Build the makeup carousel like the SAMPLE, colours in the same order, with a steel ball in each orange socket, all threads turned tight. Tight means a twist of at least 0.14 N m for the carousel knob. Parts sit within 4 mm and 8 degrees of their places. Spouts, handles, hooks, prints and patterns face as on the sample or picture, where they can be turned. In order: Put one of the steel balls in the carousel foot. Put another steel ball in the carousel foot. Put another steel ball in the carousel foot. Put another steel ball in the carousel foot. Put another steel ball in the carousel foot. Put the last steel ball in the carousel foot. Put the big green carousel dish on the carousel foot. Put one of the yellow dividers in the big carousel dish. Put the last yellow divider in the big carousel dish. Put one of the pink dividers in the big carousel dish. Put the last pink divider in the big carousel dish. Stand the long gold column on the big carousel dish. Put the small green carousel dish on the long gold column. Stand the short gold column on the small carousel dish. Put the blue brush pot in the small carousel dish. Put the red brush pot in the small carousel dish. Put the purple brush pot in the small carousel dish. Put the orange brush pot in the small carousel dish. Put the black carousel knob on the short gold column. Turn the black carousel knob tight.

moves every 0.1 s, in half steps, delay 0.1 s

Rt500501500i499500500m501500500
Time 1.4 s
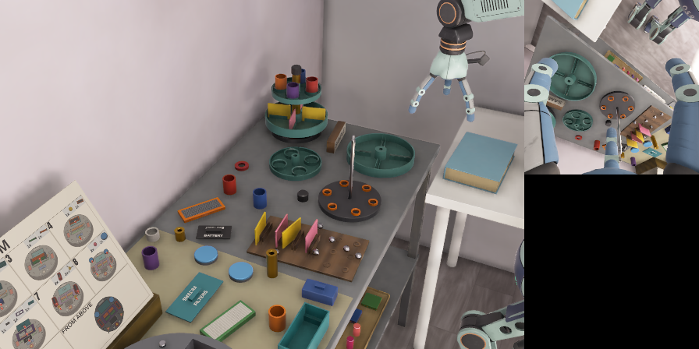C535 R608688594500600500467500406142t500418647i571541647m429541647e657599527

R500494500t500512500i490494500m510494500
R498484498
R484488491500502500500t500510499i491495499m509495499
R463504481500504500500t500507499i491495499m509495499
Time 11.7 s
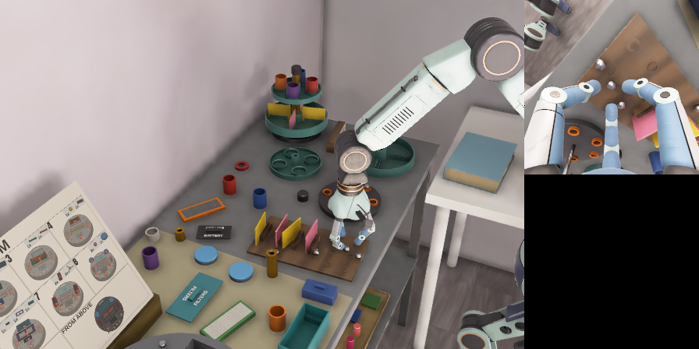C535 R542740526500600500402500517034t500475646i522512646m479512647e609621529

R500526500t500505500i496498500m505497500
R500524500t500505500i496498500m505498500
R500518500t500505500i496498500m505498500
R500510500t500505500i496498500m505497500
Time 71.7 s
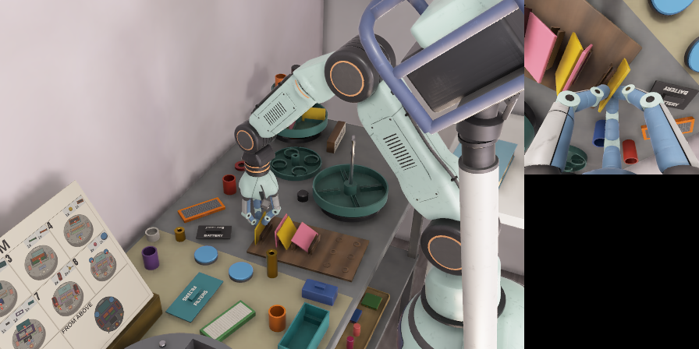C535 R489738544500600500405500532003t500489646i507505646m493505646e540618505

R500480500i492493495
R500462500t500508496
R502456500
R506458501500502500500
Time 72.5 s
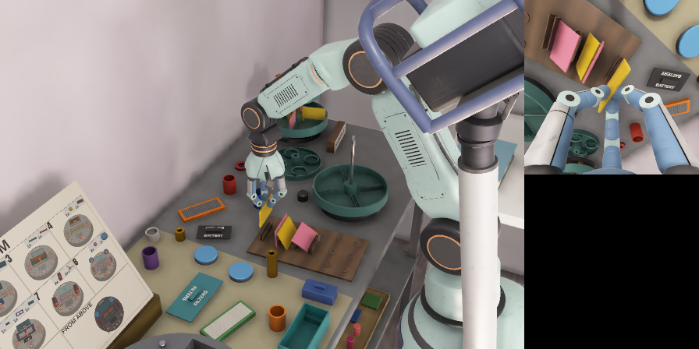C535 R495723545500600500408500540002t500489646i506505646m493505646e550610499

R601462515500530498500
R604468517500532498500
R604472517500532498500
R604472517500530498500
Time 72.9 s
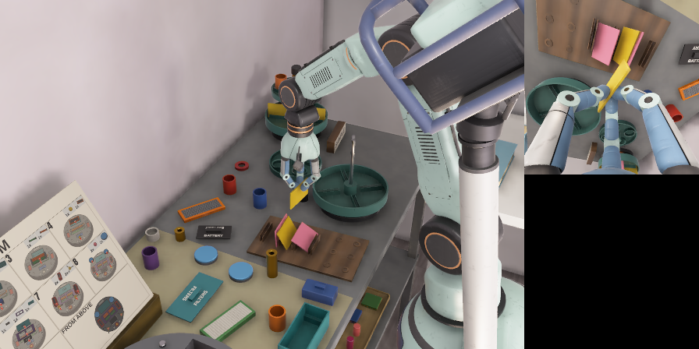C535 R517714549499600500420499560002t500489646i506504646m493504646e563603492

R602472519498530498500
R604470525500530498500i493492494m507493495
R600470530499530496500
R598470536499530496500
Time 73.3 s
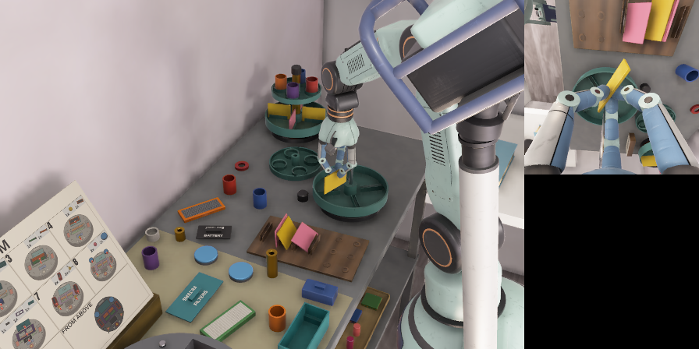C535 R540707554499600499436500577002t500489646i506504646m493504646e570600486

R591468550500530498500
R579470561500530498500
R556484572500528498500t500509495i494492495m506492495
R535502576500526498500
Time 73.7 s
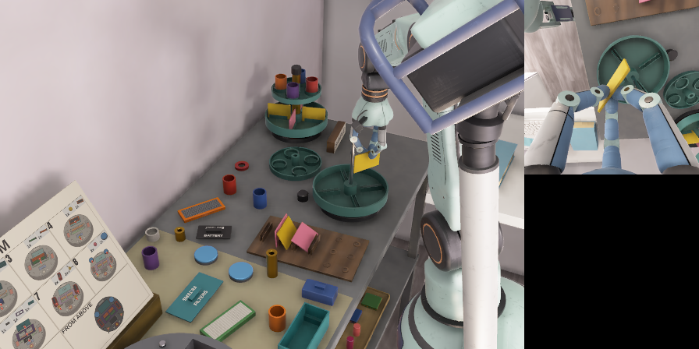C535 R559700564499600499455501589002t500489646i506504646m493504646e572600488

R520538565500526498500
R514572548500526498500
R508584529502526498500
R503578514502522498500
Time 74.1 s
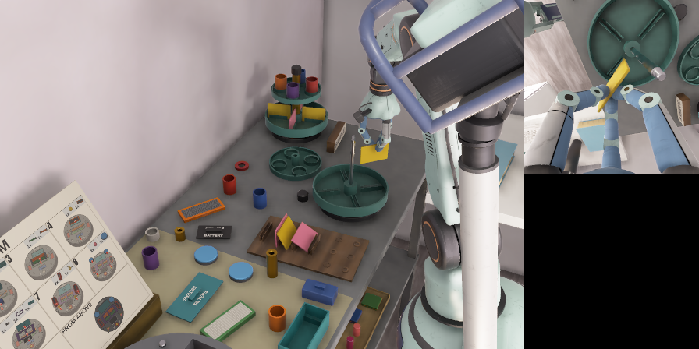C535 R565708578500600497474502596002t500489646i506504646m493504646e571605504

R500558502502514500500
R500534500502508500500
R500514500
R500504500500500500500
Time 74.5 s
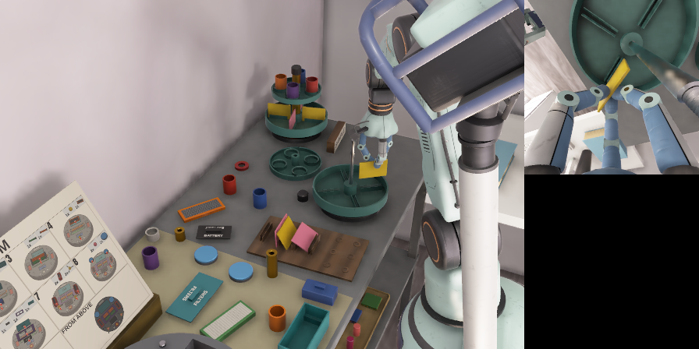C535 R565721580500600498486502599002t500488646i506504646m493504646e570608511

Rt500510495i495492496m505493496
hold
hold
R498502500
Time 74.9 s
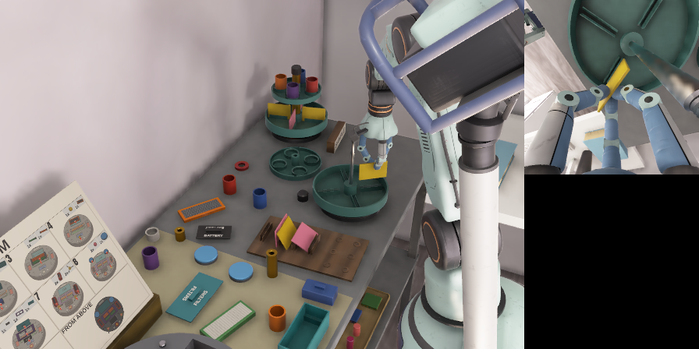C535 R565722580500600498486502599002t500489646i506504646m493504646e570608511

R498508502498498502500
R498516502497496503500
R500522502497496503500
R498524500
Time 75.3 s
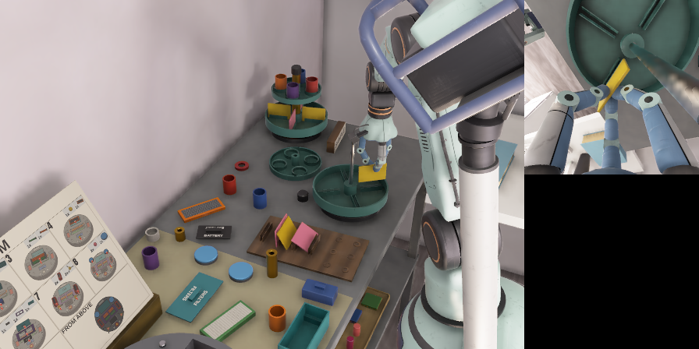C535 R565724580499600496484503599002t500489646i506504646m493504646e570609513

R500526500
R500524500
R500520500
R500514500
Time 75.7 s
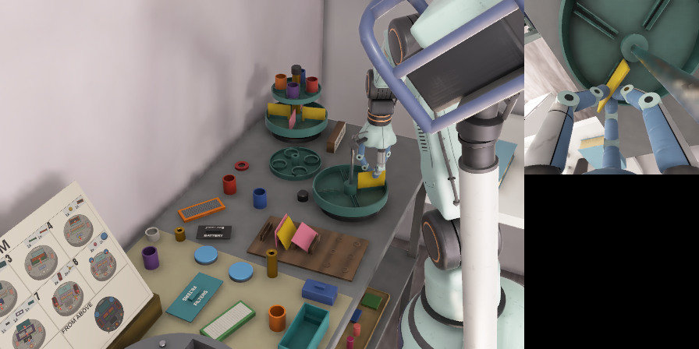C535 R565729581499600496483504599002t500489646i506504646m493504646e569611516

R500508500
R500504500
hold
hold
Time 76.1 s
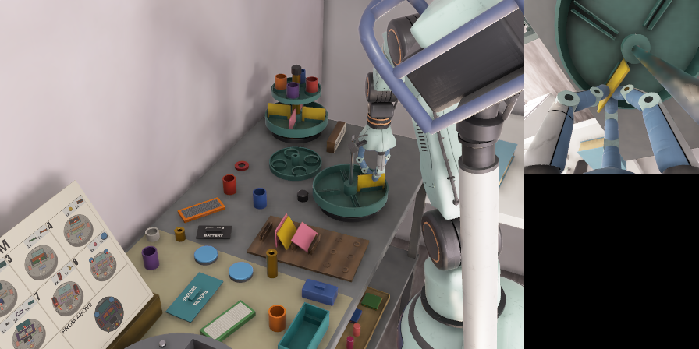C535 R565731581499600496483504599002t500489646i506504646m493504646e569611518

hold
Rt500505497i498496498m502496498
Rt500501500i499500500m501500500
Rt500498500i502501500m498501500
Rt500496500i504502500m496502500
Rt500490500i512506500m489506500
Rt500481499i520511500m482510500
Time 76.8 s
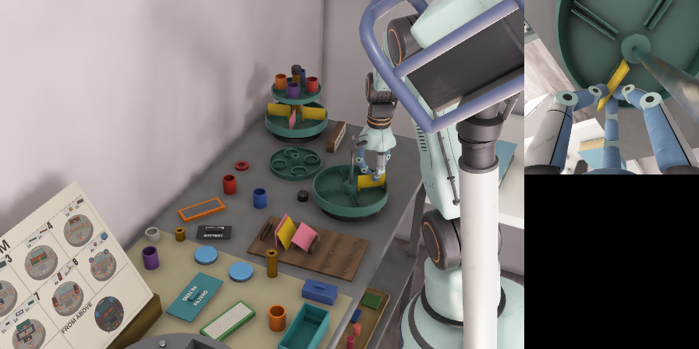C535 R565731581499600496483504599006t500486647i508505646m492505646e569611518

Rt500486500i516509501m485509501
Rt500493500
Ri503502500
hold
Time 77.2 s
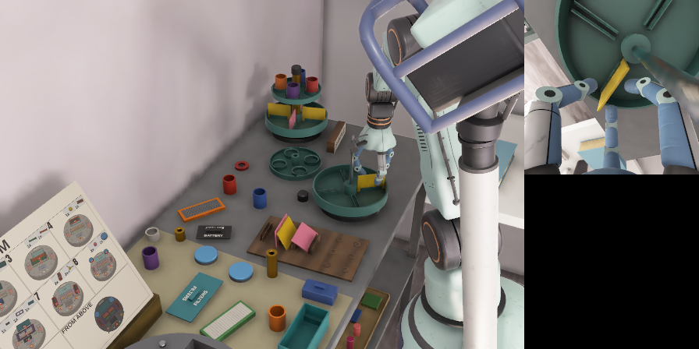C535 R565731581499600496483504599042t500470646i525515647m475514646e569611518

R500498500
R500496502
R500490502
R500480502
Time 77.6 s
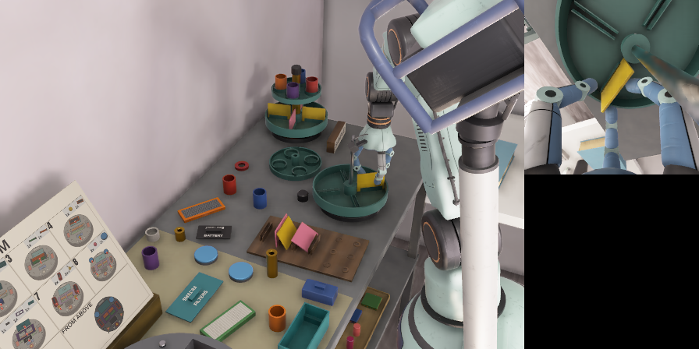C535 R565731581499600496483504599044t500470647i526515646m474515647e569611518

R500472502
R500468500
R498454500500502500500
R498430498504506499500
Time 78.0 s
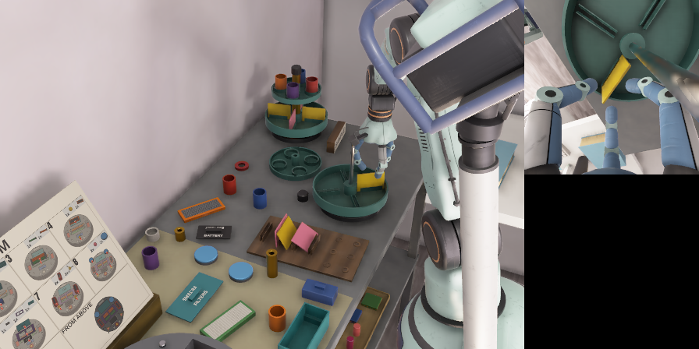C535 R565725581499600496483504599044t500470647i526515646m474515647e570610515

R499412494507508496500
R500402490507510496500
R498404482507510496500
R496414470507510496500
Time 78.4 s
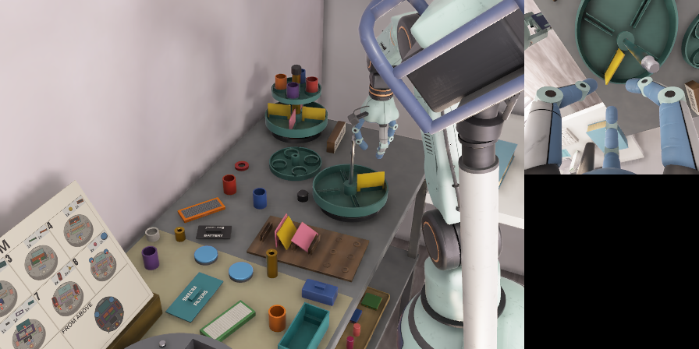C535 R565707580500600501489499599044t500470647i526515646m474515647e571604503

R494440454508508498500
R491482440508508498500
R479514433507508496500
R461536431507510496500
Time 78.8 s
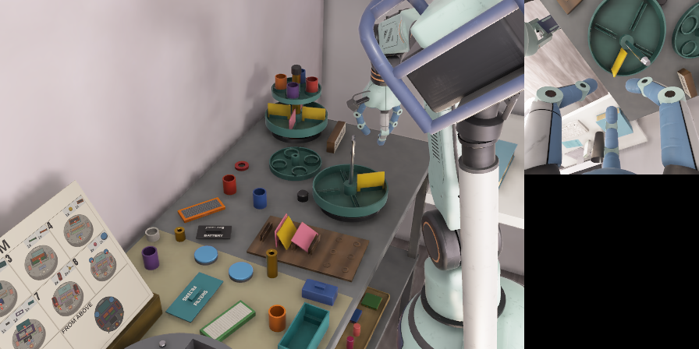C535 R564694570502600508496493600044t500470647i526515646m474515647e573600486

R443546433508510498500
R430548441508510498500
R424548449510510498500
R419548454510510500500
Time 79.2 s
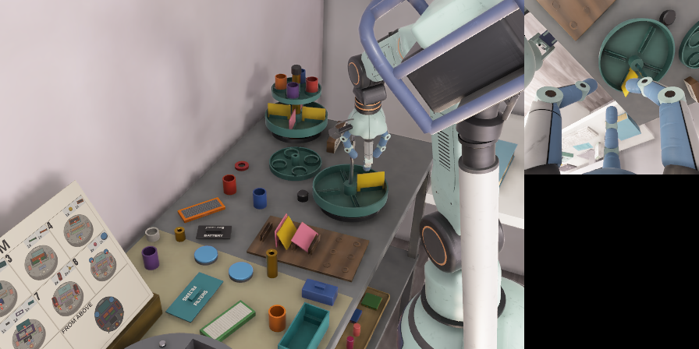C535 R553703556505599514503486599044t500470647i526515646m474515647e575599476

R415546459508512500500
R414546461508512500500
R412546464510510500500
R413544466511510502500
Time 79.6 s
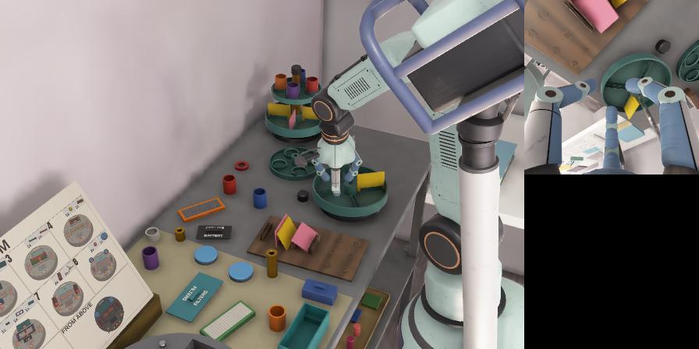C535 R534714546508597521511478597044t500470647i526515646m474515647e573599480

R412546464511510502500
R412546464508510500500
R417542467508510500500
R431536472509508502500
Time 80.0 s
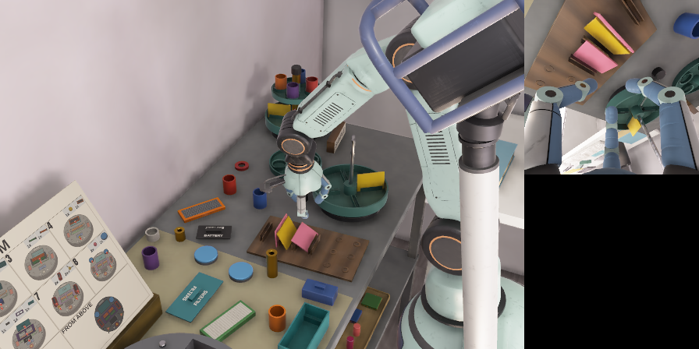C535 R515723538510595528518470594044t500470647i526515646m474515647e561603487

R448528478507506503500
R466518487502504502500
R482510494
hold
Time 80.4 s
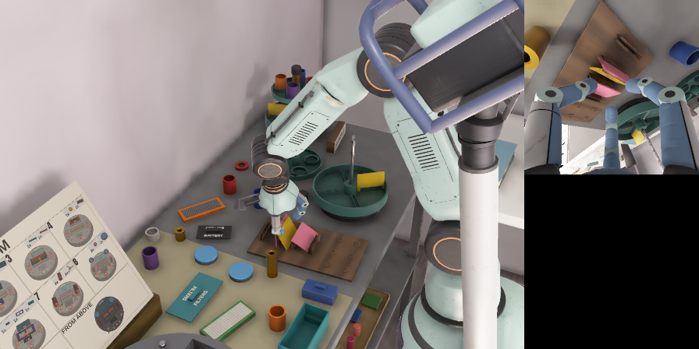C535 R503730533512594532523466591044t500470647i526515646m474515647e551607489

hold
hold
hold
R500508500
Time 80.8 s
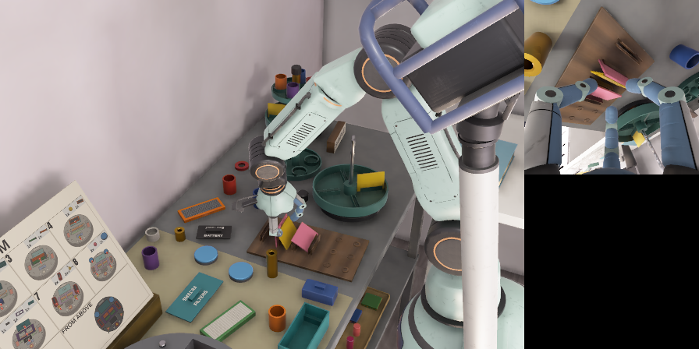C535 R503730533511594532523466591044t500470647i526515646m474515647e550608489

R500516500
R498524502
R498530502
R500528500
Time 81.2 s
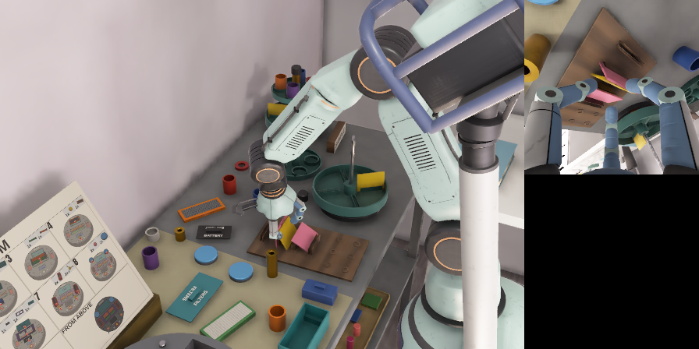C535 R503733533511594532523466591044t500470647i526515646m474515647e548609490

R502526502
R503520505
R504512509
R505504513
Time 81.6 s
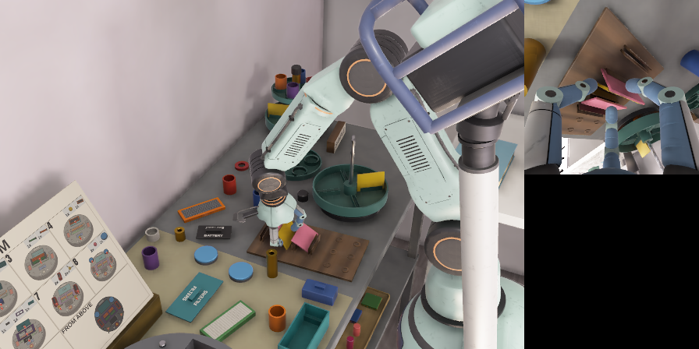C535 R503739533511594532523466591044t500470647i526515646m474515647e544611492

R507500515
R508500517
R508500519502500500500
R508500519
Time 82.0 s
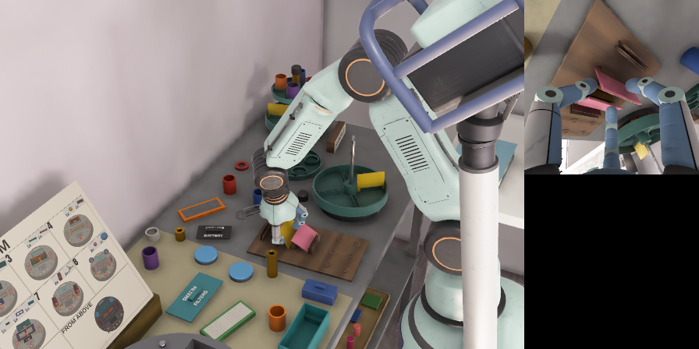C535 R504739537511594532523466591044t500470647i526515646m474515647e544611493

R508500517
R507500513
R504500507
R501500504
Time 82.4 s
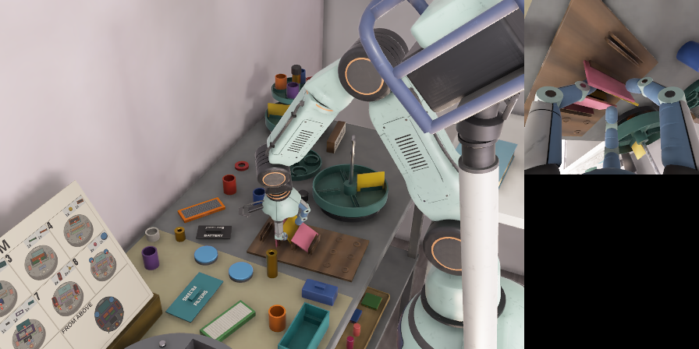C535 R506740540511594533523466591044t500470647i526515646m474515647e545612495

R500500502
hold
hold
R499496496
R497490495
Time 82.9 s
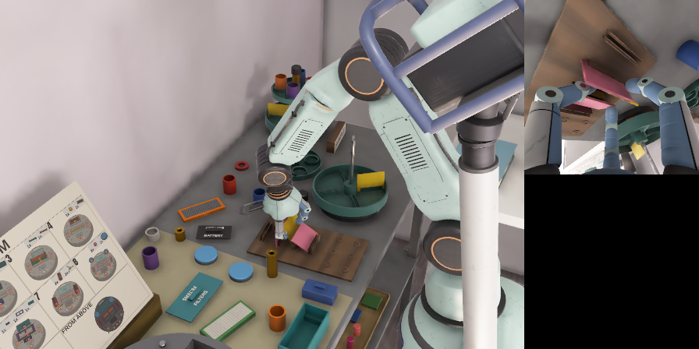C535 R506740541511594533523465591044t500470647i526515646m474515647e545612495

R497478495
R499466496
R500464498498502500500
R498468500498510500500
